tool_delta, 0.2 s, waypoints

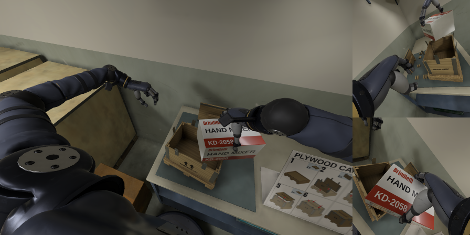R 188 387 276, 0 100 0, -5 0 100, 96, tips 14 -19 119, 21 114 119, 4 114 121, -12 114 117, -27 105 102. L -131 449 499, 34 93 -17, -94 33 -7, 33, tips 15 -23 124, 24 -71 125, 7 -71 125, -10 -40 66, -22 -39 60. Base. Camera 735, 0 74 67, 100 0 0

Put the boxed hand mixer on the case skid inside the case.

R523512497500500519500t498534505i499477506m501487502r500494502l499502498 L501500499500500500501t500499500m500500500r499500500l500500500 B500500500
